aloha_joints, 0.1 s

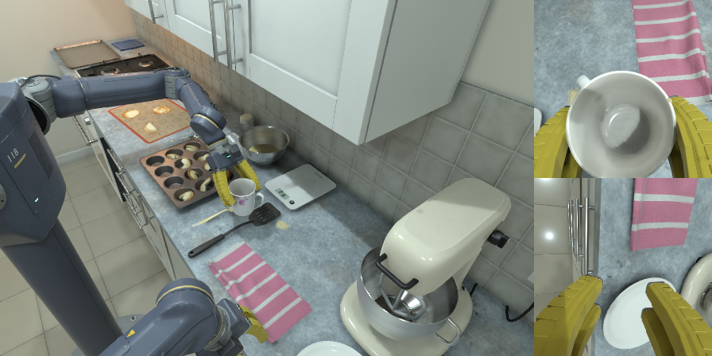R joints 66 75 -65 115 -125 83 -99, 558 -427 1033, 38 18 -91, 82 39 42, 42. L joints 80 33 -85 112 -130 66 6, 603 -7 1039, 33 -55 -77, -86 -52 0, 73. Camera 538 -737 1719, 14 76 -64, 98 -18 1
[1.394, 0.577, -1.476, 1.953, -2.275, 1.146, 0.100, 0.66, 1.145, 1.303, -1.129, 2.005, -2.182, 1.449, -1.736, 0.38]

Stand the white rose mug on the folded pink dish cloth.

[1.399, 0.450, -1.491, 1.882, -2.334, 1.159, 0.166, 0.50, 1.144, 1.304, -1.128, 2.005, -2.180, 1.446, -1.736, 0.37]
